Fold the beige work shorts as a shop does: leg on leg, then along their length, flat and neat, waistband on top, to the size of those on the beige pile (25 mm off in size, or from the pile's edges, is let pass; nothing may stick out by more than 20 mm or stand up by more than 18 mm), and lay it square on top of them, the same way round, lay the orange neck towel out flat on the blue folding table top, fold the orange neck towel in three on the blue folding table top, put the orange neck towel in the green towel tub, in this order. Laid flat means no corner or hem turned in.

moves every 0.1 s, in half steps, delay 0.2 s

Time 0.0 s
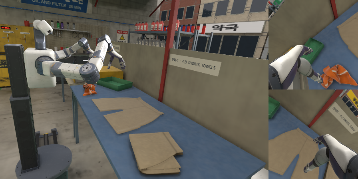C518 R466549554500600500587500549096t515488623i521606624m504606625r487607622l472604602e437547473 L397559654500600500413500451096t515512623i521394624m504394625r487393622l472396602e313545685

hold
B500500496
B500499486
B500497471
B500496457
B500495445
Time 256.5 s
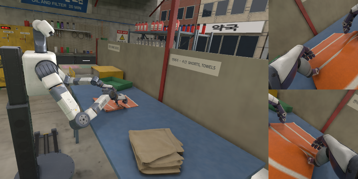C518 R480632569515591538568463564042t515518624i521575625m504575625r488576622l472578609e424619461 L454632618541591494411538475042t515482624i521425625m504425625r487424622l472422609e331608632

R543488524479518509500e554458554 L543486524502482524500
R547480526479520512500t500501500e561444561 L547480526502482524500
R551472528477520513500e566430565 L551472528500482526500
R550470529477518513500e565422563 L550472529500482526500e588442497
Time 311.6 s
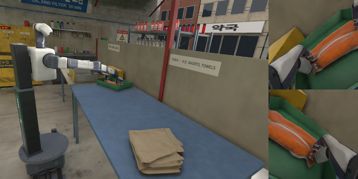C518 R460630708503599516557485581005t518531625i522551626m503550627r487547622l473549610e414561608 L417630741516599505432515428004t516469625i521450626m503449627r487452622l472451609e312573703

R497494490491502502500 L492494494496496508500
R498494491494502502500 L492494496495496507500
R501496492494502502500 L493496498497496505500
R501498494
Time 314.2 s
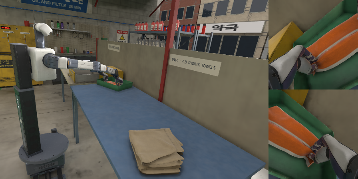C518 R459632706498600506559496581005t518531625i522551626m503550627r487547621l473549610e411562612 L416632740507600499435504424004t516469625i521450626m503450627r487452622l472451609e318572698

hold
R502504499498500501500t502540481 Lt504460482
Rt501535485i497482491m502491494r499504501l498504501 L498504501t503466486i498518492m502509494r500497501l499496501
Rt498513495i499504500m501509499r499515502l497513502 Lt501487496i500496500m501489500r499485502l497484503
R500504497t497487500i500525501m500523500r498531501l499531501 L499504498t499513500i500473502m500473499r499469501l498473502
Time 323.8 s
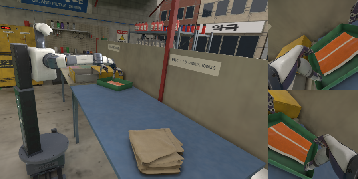C518 R455601697507599515559484579095t515492624i521602625m504602625r487602622l473600605e421540591 L410601733515599508433516428093t515508624i521399626m504399625r487398622l473401605e302559714

R475482441505502496500 L461482452503500497500
R473480439503502495500 L459480451505502496500
R473480442502502496500 L458480452505502496500
R473480445502502496500 L460482455505500496500
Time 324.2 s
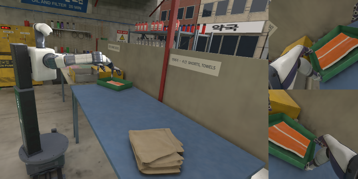C518 R451597687510598518559479578095t515492624i521602625m504602625r487602622l473600605e422537578 L402597724518598511434520428095t515508624i521398626m504398625r487398622l473401605e295560719

R475482448503502495500 L463482458503500497500
R478484451 L467484460503500497500
R480486454502500496500 L470484463503500497500
R482488463 L473488468
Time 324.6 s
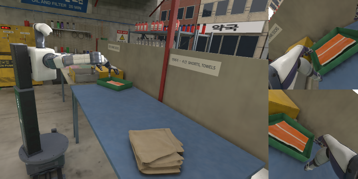C518 R445593675514597520559475577095t515492624i521602625m504602625r487602622l473600605e423536565 L394593715521597515434525429095t515508624i521398626m504398625r487398622l473401605e290559721

R486492470502502499500 L478490477502500499500
R492494484 L486494486
R496498493
hold
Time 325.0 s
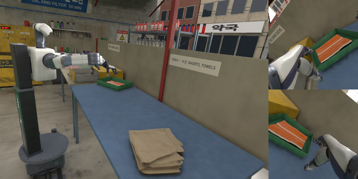C518 R442590667516596522559473576095t515492624i521602625m504602625r487602622l473600605e422537556 L389590709523596516434528430095t515508624i521398626m504398625r487398622l473401605e287558722

hold
hold
L502500499
hold
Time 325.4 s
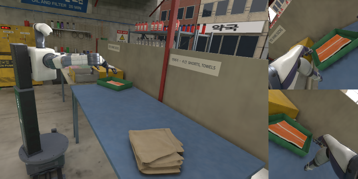C518 R441590667516596522559473576095t515492624i521602625m504602625r487602622l473600605e422537555 L388590708523596516434528430095t515508624i521398626m504398625r487398622l473401605e287558723

hold
hold
hold
hold
hold
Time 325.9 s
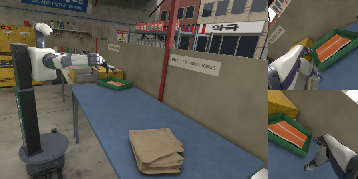C518 R441590667516596522559473576095t515492624i521602625m504602625r487602622l473600605e422537555 L388590708523596516434528430095t515508624i521398626m504398625r487398622l473401605e287558722

hold
hold
hold
hold
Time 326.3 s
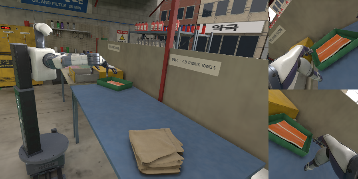C518 R441590667516596522559473576095t515492624i521602625m504602625r487602622l473600605e422537555 L388590708523596516434528430095t515508624i521398626m504398625r487398622l473401605e287558722

done
